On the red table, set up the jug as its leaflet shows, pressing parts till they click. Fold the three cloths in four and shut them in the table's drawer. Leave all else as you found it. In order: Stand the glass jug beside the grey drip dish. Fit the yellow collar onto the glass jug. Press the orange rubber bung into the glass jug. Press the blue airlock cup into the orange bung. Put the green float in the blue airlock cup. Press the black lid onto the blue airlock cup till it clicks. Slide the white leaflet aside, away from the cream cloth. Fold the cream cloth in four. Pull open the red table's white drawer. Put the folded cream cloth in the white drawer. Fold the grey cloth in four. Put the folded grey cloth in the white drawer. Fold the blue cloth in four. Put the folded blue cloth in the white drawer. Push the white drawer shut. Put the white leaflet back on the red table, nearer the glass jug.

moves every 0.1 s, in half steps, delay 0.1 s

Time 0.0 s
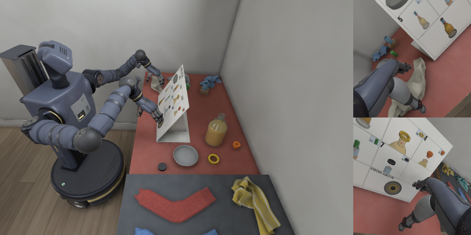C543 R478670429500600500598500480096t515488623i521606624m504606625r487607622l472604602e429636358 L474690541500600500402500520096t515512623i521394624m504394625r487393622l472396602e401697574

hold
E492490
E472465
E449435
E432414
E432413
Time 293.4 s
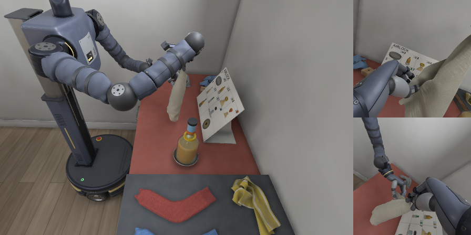C543 R514604448500598518491482598000t515558619i524547624m504532616r490543556l478542551e464592370 L515644470558542431419526448000t518464625i521446622m505464602r488419622l473417609e421656552

Li500499501
Li500499501
Li500498501
Lm500503496
Li500498501
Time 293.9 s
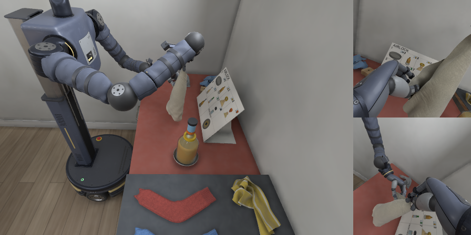C543 R514604448500598518491482598000t515558619i524547624m504532616r490543556l478542551e464592370 L515644470558542431419526448000t518464625i521444623m505464602r488419622l473417609e421656552

hold
hold
Li500499501
hold
Li500499501
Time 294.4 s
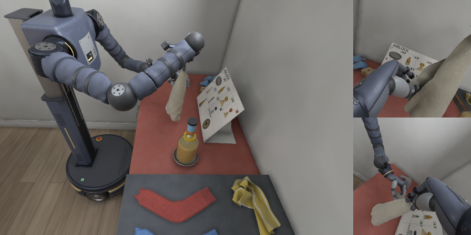C543 R514604448500598518491482598000t515558619i524547624m504532616r490543556l478542551e464592370 L515644470558542431419526448000t518464625i521442625m505464601r488419622l473417609e421656552

hold
Li500499500m501502496
hold
hold
hold
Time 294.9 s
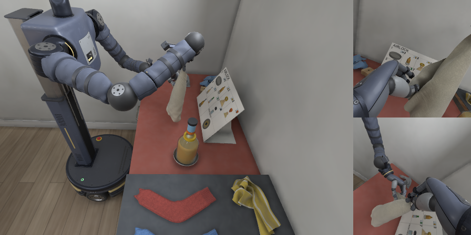C543 R514604448500598518491482598000t515558619i524547624m504532616r490543556l478542551e464592370 L515644470558542431419526448000t519463625i521441625m506464600r488419622l473417609e421656552

Lm500503496
hold
hold
hold
hold
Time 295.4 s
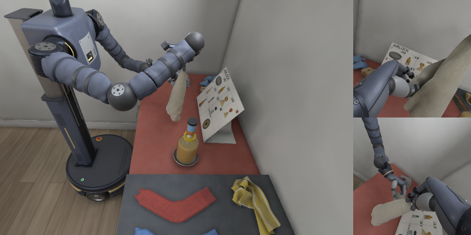C543 R514604448500598518491482598000t515558619i524547624m504532616r490543556l478542551e464592370 L515644470558542431419526448000t519463625i521440625m505464599r488419622l473417609e421656552

hold
hold
hold
Lm500502496
hold
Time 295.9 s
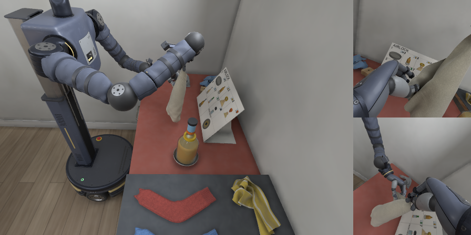C543 R514604448500598518491482598000t515558619i524547624m504532616r490543556l478542551e464592370 L515644470558542431419526448000t519463625i521440625m505464599r488419622l473417609e421656552

hold
Lm500502496
hold
hold
Lm500502496
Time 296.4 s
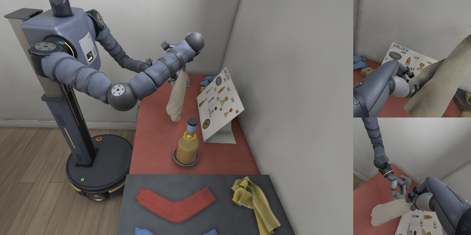C543 R514604448500598518491482598000t515558619i524547624m504532616r490543556l478542551e464592370 L515644470558542431419526448000t519463625i521440625m505465597r488419622l473417609e421656552

hold
hold
Lm500502496
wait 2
Lm501502496
hold
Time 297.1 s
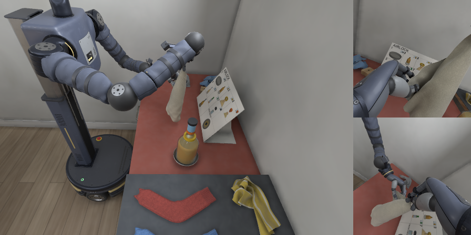C543 R514604448500598518491482598000t515558619i524547624m504532616r490543556l478542551e464592370 L515644470558542431419526448000t518463625i521440625m505465595r488419622l473417609e421656552

hold
hold
hold
hold
hold
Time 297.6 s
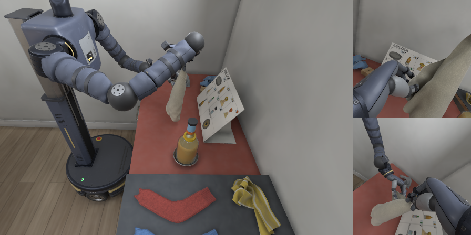C543 R514604448500598518491482598000t515558619i524547624m504532616r490543556l478542551e464592370 L515644470558542431419526448000t519463625i521440625m506465594r488419622l473417609e421656552

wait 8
Li500506498
hold
Li500506498
Li500506498
Li500506498
Li500506497
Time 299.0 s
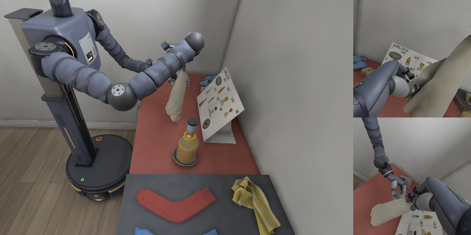C543 R514604448500598518491482598000t515558619i524547624m504532616r490543556l478542551e464592370 L515644470558542431419526448000t519463625i521448623m506465594r488419622l473417609e421656552

Li499506497
hold
Li499506497
hold
Lm500501498
hold
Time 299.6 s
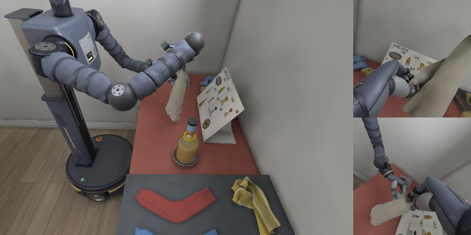C543 R514604448500598518491482598000t515558619i524547624m504532616r490543556l478542551e464592370 L515644470558542431419526448000t518465625i520452621m506465593r488419622l473417609e421656552

R500500500
R501506498504510501500 L500494508506506500500
R501512496508522502500 L499488518515510500500
R500514494508528502500 L499486523519512500500
R500514494508528502500 L499486523519512500500
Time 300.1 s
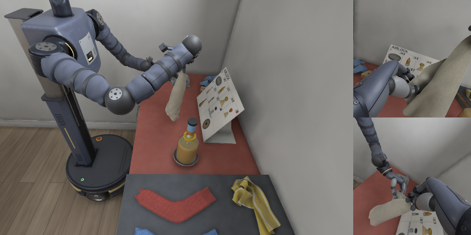C543 R514606447501598522502478598000t515558619i524547624m504532616r490543556l478542551e462594367 L515643473555547431417530453000t518465626i520453621m506465593r488419622l473417609e422653556

R499514496510528503500 L499484523519512500500
R501514498510528503500 L499484523517514499500
R501516496510526503500 L502484521519514500500
R501516498510526503500 L502484521519512500500
R501516498510528503500e477504472 L500484521519512500500
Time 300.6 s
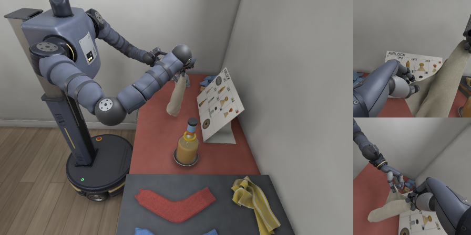C543 R515610446504596529527471592000t515559619i524547624m504532616r490543556l478542551e456599359 L515639479548559434412537470000t518465626i520453620m506465593r488419622l473417609e427643568

R501516498510528503500t506526481 L498484520519512500500
R498516499508528502500 L500484519519512500500
R498518499508528502500 L500484519517512499500e513450531
R500518500508526502500 L500484519517512499500
R500518500508526502500 L499484516517512499500
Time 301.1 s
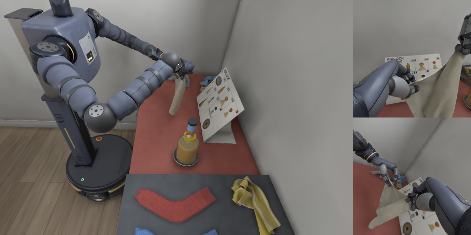C543 R515615446510593535551465579000t515559619i524547624m504532616r490543556l478542551e450600352 L514635484541569440410542486000t518465626i520453620m505465593r488419622l473417609e431630577

R499518502508526502500 L500484515516512501500
R499516502508526502500 L500482515516512501500
R499516502508524502500 L500484515517510499500
R501516504508524502500 L500484513517510499500
R501514504508524502500 L500486513516510501500
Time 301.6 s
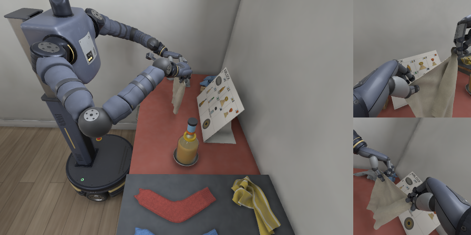C543 R515619447517591538569462562000t515559619i524547624m504532616r490543556l478542551e446602349 L514631489536578448410543503000t518465626i520453620m505465593r488419622l473417609e433619583

R499514504508522502500 L500486513515510500500
R499514504508522502500 L499486510515510500500
R499516504506520502500 L500486508513510500500
R501514504506520502500 L500486508513508500500
R501512504506518502500 L500488508513508500500
